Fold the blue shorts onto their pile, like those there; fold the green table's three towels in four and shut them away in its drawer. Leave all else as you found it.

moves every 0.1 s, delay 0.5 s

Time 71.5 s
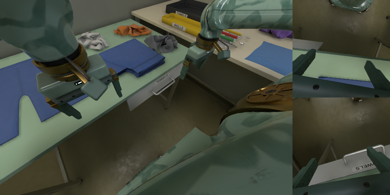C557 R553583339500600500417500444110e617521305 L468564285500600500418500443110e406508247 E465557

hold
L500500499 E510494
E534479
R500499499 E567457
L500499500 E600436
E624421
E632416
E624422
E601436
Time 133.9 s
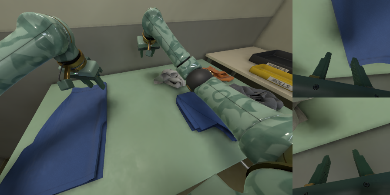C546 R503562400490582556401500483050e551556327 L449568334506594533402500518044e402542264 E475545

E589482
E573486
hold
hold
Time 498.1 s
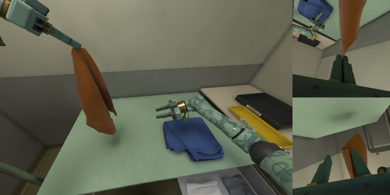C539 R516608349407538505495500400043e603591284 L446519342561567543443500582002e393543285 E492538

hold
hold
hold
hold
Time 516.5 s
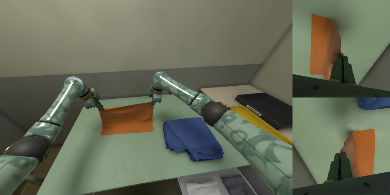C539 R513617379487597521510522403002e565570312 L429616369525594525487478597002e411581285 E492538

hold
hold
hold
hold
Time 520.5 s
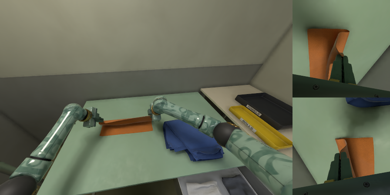C539 R511635370485590540509541409002e576585303 L426634362526586544487458590002e405599266 E492538

R499494514495500499500 L497493514495499500500
R500499504498500499500 L498498504
R501502497502500500500 L500502496501500501500
R502506491503500500500 L501507490503500501500
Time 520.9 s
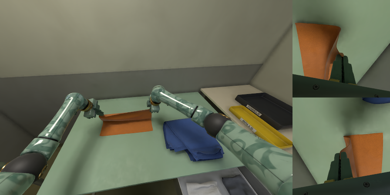C539 R510630380485594531510533406002e565578308 L425629372527590535487467594001e410588280 E492538

R502508487503500501500 L502509488504500500500
R502510486503500501500 L501510486503500500500
R502511485503500501500 L501511485503500501500
R503511485504500500500 L502511484504500501500
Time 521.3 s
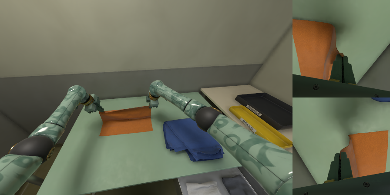C539 R510629383486595528510530405002e561575310 L424629374527591532487471595001e413583285 E492538

R503511485505500500500 L502511484505500501500
R502510484505500501500 L502511484506500500500
R502511484505500501500 L502511484506500500500
R502512484505500501500 L502512484505500501500e498517477
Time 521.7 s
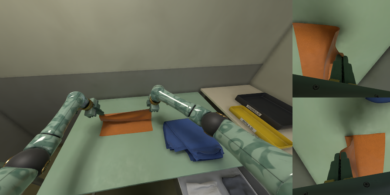C539 R510632379485594532510534406002e566579308 L425632370527590535487467593001e410589279 E492538

R502512485506500501500 L502512485505500501500
R503511487506500501500 L503512487505501501500
R502511488505500501500 L502511488505501501500
R502511489504500500500 L502511488505500500500
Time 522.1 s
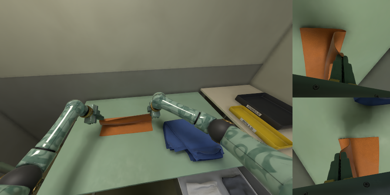C539 R511637373484591538510540409002e573585304 L426637364526587542487460591002e407597270 E492538

R501511489504500501500 L501511489505500500500
R501510490505500501500 L501511490505500501500
R501510491505500501500 L501510491504500501500
R501506494 L501506494
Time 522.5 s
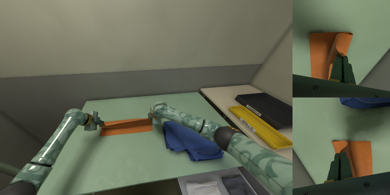C539 R512643366483587547509548413002e579591298 L427643357525583549488452587002e405604258 E492538

L500502498501500500500
hold
hold
hold
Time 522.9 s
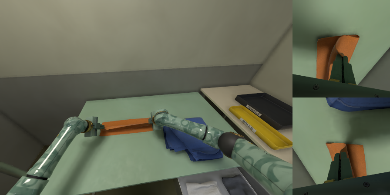C539 R512647363483584551509553416002e581593295 L427647354525580555488447584002e405607253 E492538

hold
hold
R500489505499500499500 L499488504498500500500
R499479510497500499500 L499477509497500500500
R499475513496500499500 L498473512496500500500
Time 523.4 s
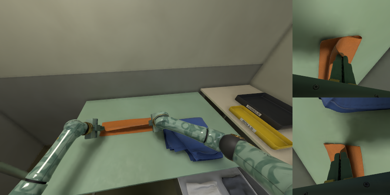C539 R512648362482583553509555417002e582595294 L427648353525579556488446583002e404608250 E492538

R499477514496500499500 L498476513496499500500
R499479514496500499500 L498479513496499500500
R499482514496501499500 L498482513496500500500
R498486515496501499500 L498486514496500500500
R498490516496500499500 L497490515496500500500
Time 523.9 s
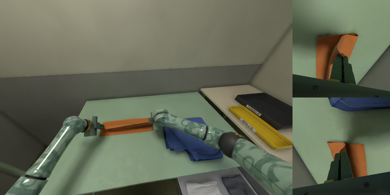C539 R512644364483584551509553416002e582593296 L427643355525580554488447584002e404607253 E492538

R498495517 L497494517497500500500
R498497519499500500500 L497496519
R498498522 L497498521
R498498524 L496498524500499500500
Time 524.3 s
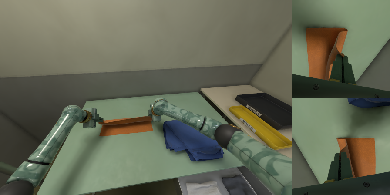C539 R512635370484588546509547412002e578587301 L426635360525584549487453587002e404601262 E492538

R497498523500500500500 L496498523
R497499520 L496498520
R498498515500500499500 L497498515500500501500
R500499509 L498499509
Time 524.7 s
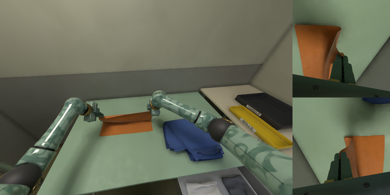C539 R511633378484590542509543410002e570582306 L425632369525586545488457589002e408594273 E492538

R501501502 L499500502
R501504495 L500503495
R502506489 L501506489
R502508486501500501500 L502508486501500500500
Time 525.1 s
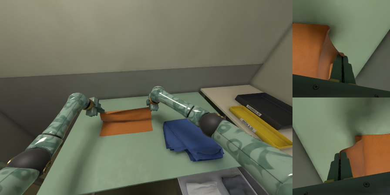C539 R509632388484590541509542410002e562579308 L424631378526586545487457589002e412587282 E492538

R503509485 L502509484
R503510484501500500500 L502510484501500500500
R502509484502500500500 L502510484502500500500
R502509485503500500500e515507494 L501509485503500500500
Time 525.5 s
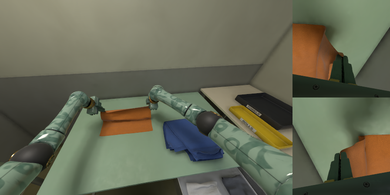C539 R509633388485590541510543410002e561579308 L424632379525586545487457590002e413587282 E492538

R503510485503500500500 L502509485503500501500
R502509485503500501500 L502510484503500501500
R502509484503500501500 L502510484503500500500
R502509485503500500500 L502509485503500500500
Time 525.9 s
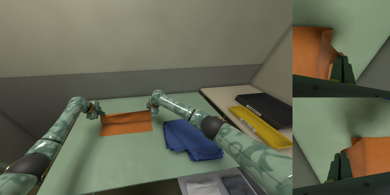C539 R510637382484589543510544411002e568584305 L425636372525585546487456589002e409595273 E492538

R502510485503500500500 L502509485503500500500e499512482
R503509486503500501500 L502509486503500501500e500512482
R503509486503500501500 L502509486503500501500
R502509486503500500500 L502509486503500500500
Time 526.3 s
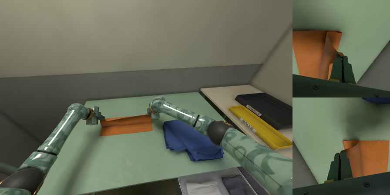C539 R511641376484587546509548413002e573587302 L425640367524583549487452587002e407600267 E492538

R502509487503500500500 L502509487503500500500
R501508488503500500500 L501508488503500501500
R501505492 L501505492
hold
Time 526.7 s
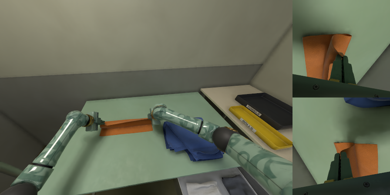C539 R512646369483585551509552415002e579592297 L426645360524581554488448584002e406606257 E492538

hold
hold
hold
R501501496501500501500 L501503496501501500500
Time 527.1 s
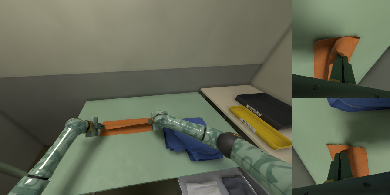C539 R512649364483583554509556417002e581594295 L427648355523579557488445582002e405608252 E492538

R501504492 L501506492
R502506489502500500500 L501508490502500500500
R501506489502500500500 L501507490502500500500
R501506490502500501500 L501507490502500500500
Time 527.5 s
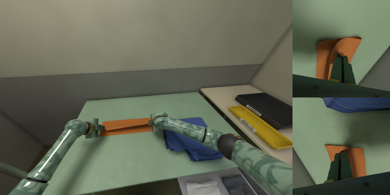C539 R512650364483582554509556417002e581595294 L427649354523579557488444582002e405608251 E492538

R501506490 L501507491
L501505494501500500500
R501501498
hold
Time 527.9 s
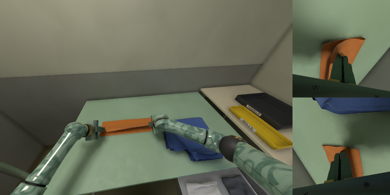C539 R513651361483582555509557418002e583596292 L427651352524578558488443581002e404609248 E492538

hold
hold
hold
hold
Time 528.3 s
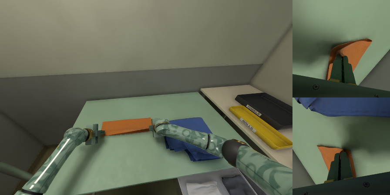C539 R513653358482580557508559419002e584598290 L428654348524577560488441580002e404611244 E492538

R500499500501501500510 L500499500500500500507
R500500499501501500507
R500500499500500500500
L500500499
R500499500500500500508 L500500499500500500508
R500500499
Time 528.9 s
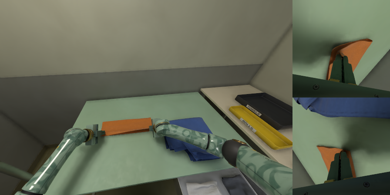C539 R513654357482581557508558419002e584598290 L428654348524577560488441580002e404611244 E492538

R500500498500500500514 L499499499500500500508
R500500498 L499499498
R500498498 L499498498500499500503
R501494496499502502500 L499494497498495499500
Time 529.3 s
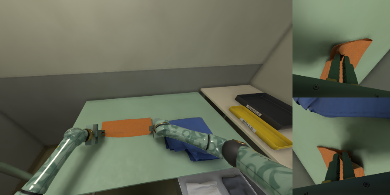C539 R513654357482580557508559419007e584598290 L428654348524577560488441580007e404611244 E492538

R502489494497504504504 L498489495495491498504
R503483492496505505500 L497484494494489497500
R503477491497505505500 L497480493493488498503
R504474491497505504500 L498480494493488498500e505501505
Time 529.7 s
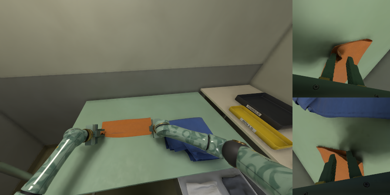C539 R513654357483580557508559419023e584598289 L427654348524577560488441580026e404611243 E492538

R505474491496506505504 L498481496493487497500
R508475493495508506500 L499485499493486496500
R509477494495509508500 L500489500494484496505
R513476496495511508500 L500491501494483495500
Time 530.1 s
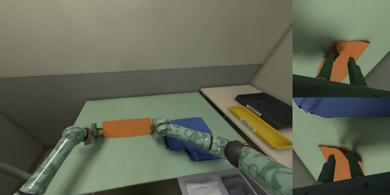C539 R514650355481581555501556417027e586598289 L426650346520579558478446581030e404611243 E492538

R517476496495511508503 L500491503494483495500
R520476497495511509500 L499492504493483495500
R522476498495511509500 L500493504493483495505
R523477498495511508500 L500494504494483495500
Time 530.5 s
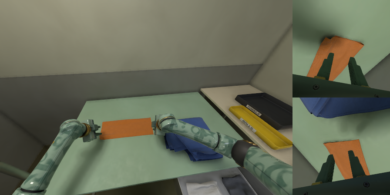C539 R516639351480583552489551415031e591596288 L425642344513584552460456581033e406611246 E492538

R524478498494511508503 L499495504494483495500
R524480497494511509500 L499496504494483495500
R524482497495511509500 L500497504494483495504
R524484497495512508500 L499498504494483495500
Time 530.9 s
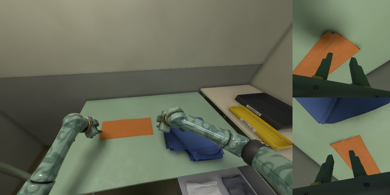C539 R524627349477584550467541415034e600591286 L425638346506589545435469570044e412611253 E492538

R524485497496513506503 L500500504494484495500
R524485496496513506500 L500500504495484495500
R525486496496513506500 L499500503495484494503
R526487496496513506500 L500500504495484494500
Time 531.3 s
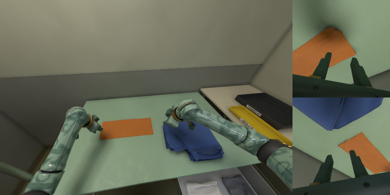C539 R534618348474584547448529419037e609585283 L425637347503592538418480554047e418610259 E492538

R526488496496513506503 L500501504494484494500
R527489497496513506500 L501502504494484495500
R528490497496513506500 L501503504495484495503
R528491496496513506500 L500503504495484494500
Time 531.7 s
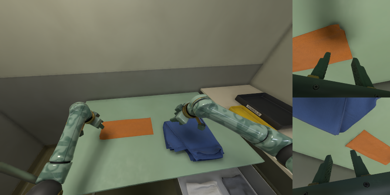C539 R543612346474584547433520428040e615581280 L425637349502595531407490536047e422608264 E492538

R526492496497511506500 L500503504495485494500
R517495498498507503500 L500502502497491497500
R506498499499503501500
hold
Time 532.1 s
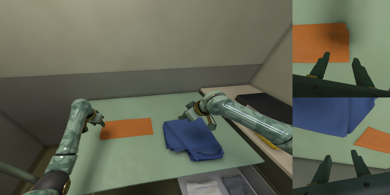C539 R556607345476585547418508444043e625572272 L425638351504597523401502510053e427605270 E492538

L500500500
hold
L499499499500499500500
L497499498 B500500498
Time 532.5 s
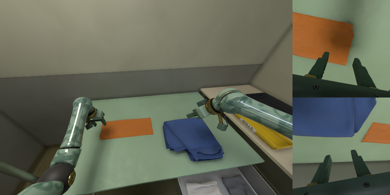C539 R565604344477585547411500455043e629566268 L425639353507598518401508493053e428603273 E492538

L495500497 B500500496
L494500496500499500500 B500500494
L493500495500498500500 B500500493
L492499495500498500500 B500500491
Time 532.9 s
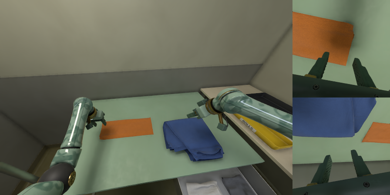C539 R564604344477585547411500455043e629566268 L426639353507598518401508493053e429603273 E492538

L490499494500498500500 B500500489
L488500492500498500500 B500500488
L487500491500497500500 B500500486
L486499491500497500500 B500500485
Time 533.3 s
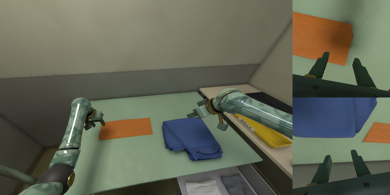C539 R564604344477585547411500455043e629566268 L423639351507598518401508491053e428604272 E492538

L485499490500497500500 B500500484
L484500488500496500500 B500500483
L483500487500496500500 B500500481
L482500486500496500500 B500500480
